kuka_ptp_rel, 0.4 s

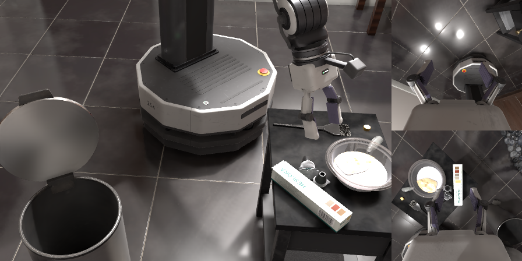R joints 102 13 60 10 -17 -21, 759 -376 663, 43 0 -90, -3 -100 -1, 58. L joints 118 0 96 0 -21 0, 563 248 680, 0 0 -100, 0 -100 0, 96. Torso joints 522. Camera 1069 -966 1197, -57 49 -66, 65 76 0

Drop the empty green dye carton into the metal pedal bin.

R: PTP_REL {A1 -4.89, A2 -1.02, A3 -11.97, A4 -1.55, A5 -6.81, A6 3.32}
L: PTP_REL {A1 0.03, A2 0.01, A3 0.08, A4 0.00, A5 0.07, A6 -0.01}
